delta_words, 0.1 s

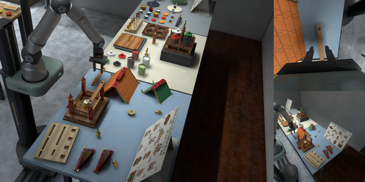R -147 1203 1545, 0 100 0, -96 0 27, 40. Base. Camera 2149, 6 66 75, 100 -10 0

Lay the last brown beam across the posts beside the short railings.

R left 1 down 24 away 21 tipaway 0 B500500500
